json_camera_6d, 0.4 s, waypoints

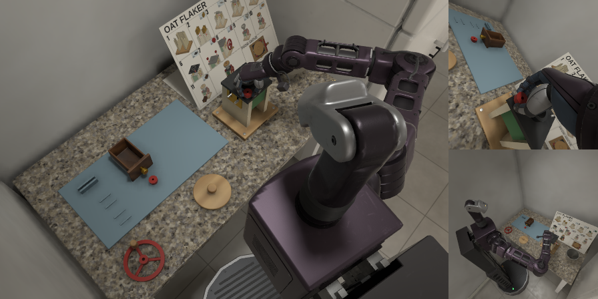R 67 -163 1039, -6 51 86, -96 -25 8, 19, tips 11 23 104, 20 53 105, 6 56 105, -9 36 47, -18 35 43. Base. Camera 1001, 0 -50 -87
{"arm": {"position": [0.067, -0.163, 1.039], "rotation": [-0.257, 0.825, -0.503, -0.965, -0.250, 0.082], "gripper": 0.019, "thumb": [0.011, 0.023, 0.104], "index": [0.020, 0.053, 0.105], "middle": [0.006, 0.056, 0.105], "ring": [-0.009, 0.036, 0.047], "little": [-0.018, 0.035, 0.043]}, "base": [0.000, 0.000, 0.000]}

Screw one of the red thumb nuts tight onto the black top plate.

{"arm": {"position": [0.067, -0.163, 1.040], "rotation": [-0.272, 0.821, -0.503, -0.960, -0.264, 0.088], "gripper": 0.046, "thumb": [0.012, 0.007, 0.104], "index": [0.021, 0.071, 0.105], "middle": [0.006, 0.071, 0.105], "ring": [-0.009, 0.035, 0.050], "little": [-0.018, 0.034, 0.045]}, "base": [0.000, 0.000, 0.000]}
